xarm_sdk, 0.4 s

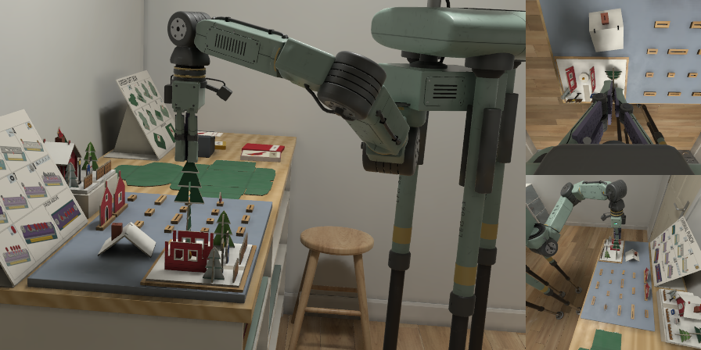R 666 -29 226, 1 0 -100, -37 -93 0, 2. Base. Camera 958 1400 516, -30 -93 -22, -96 29 5
arm.set_servo_cartesian([665.5, -29.0, 225.6, -179.9, -0.4, -21.9])
arm.set_gripper_position(18)
base.move(0.0, 0.0, 0.0)

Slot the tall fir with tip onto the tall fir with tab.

arm.set_servo_cartesian([665.9, -29.8, 176.0, -179.6, -0.8, -21.9])
arm.set_gripper_position(0)
base.move(-0.1, 0.0, 0.0)
